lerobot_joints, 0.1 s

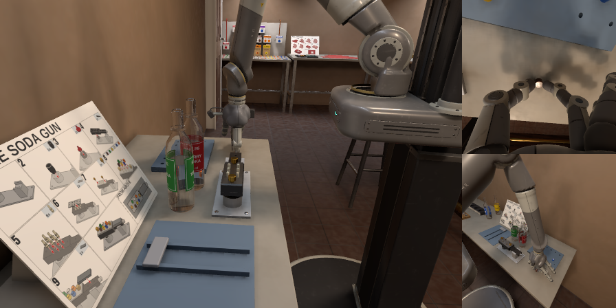R joints 9 41 -14 124 21 18 25, 461 -177 26, 2 -6 -100, 27 -96 6, 13, tips 0 -19 176, 30 123 158, 0 17 178, -30 123 158. Torso joints 761. Base. Camera 298 879 451, 15 -91 -39, -98 -17 2
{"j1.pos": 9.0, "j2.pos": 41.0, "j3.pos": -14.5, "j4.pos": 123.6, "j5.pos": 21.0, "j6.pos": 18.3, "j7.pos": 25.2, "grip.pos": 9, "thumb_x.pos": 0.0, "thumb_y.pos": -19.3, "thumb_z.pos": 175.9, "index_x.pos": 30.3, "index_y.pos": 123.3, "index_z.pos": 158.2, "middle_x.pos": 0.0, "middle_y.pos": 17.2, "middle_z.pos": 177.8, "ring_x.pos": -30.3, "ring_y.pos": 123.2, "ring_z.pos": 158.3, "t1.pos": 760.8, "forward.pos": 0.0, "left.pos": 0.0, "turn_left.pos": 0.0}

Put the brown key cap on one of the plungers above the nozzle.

{"j1.pos": 9.1, "j2.pos": 41.1, "j3.pos": -14.4, "j4.pos": 123.6, "j5.pos": 21.0, "j6.pos": 18.3, "j7.pos": 25.2, "grip.pos": 0, "thumb_x.pos": 0.0, "thumb_y.pos": -13.0, "thumb_z.pos": 173.2, "index_x.pos": 30.3, "index_y.pos": 116.3, "index_z.pos": 164.2, "middle_x.pos": 0.0, "middle_y.pos": 5.0, "middle_z.pos": 173.4, "ring_x.pos": -30.3, "ring_y.pos": 115.2, "ring_z.pos": 164.3, "t1.pos": 760.8, "forward.pos": 0.0, "left.pos": 0.0, "turn_left.pos": 0.0}
